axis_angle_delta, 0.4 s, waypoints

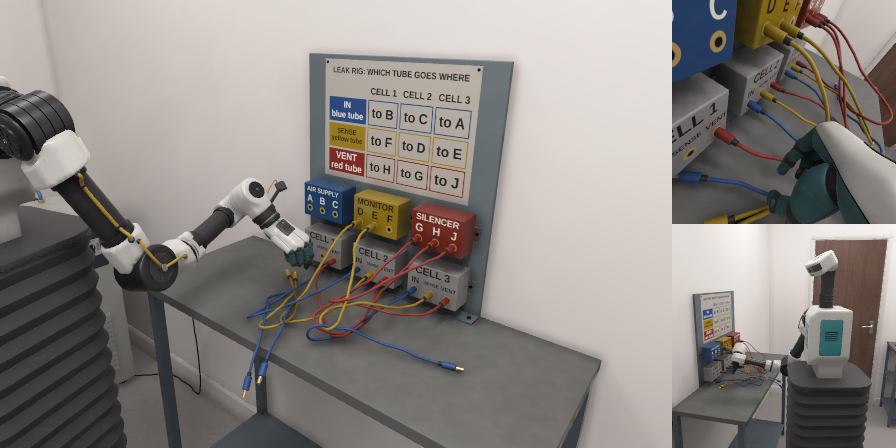R 473 -448 83, 27 -4 -96, -13 -99 0, 10, tips 15 27 124, 16 61 124, 7 44 73, -10 41 65, -22 39 59. Base. Camera -557 -994 636, 86 37 -36, 40 -91 1

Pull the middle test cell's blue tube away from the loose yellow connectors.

position: 0.0 0.1 -0.8; rotation: 0.88 -0.28 0.38 0.1; gripper: 1.0; thumb: 0.0 0.2 0.1; index: -0.1 0.3 0.1; middle: 0.0 0.0 0.1; ring: 0.0 0.0 0.1; little: 0.0 0.0 0.0
base: 0.0 0.0 0.0
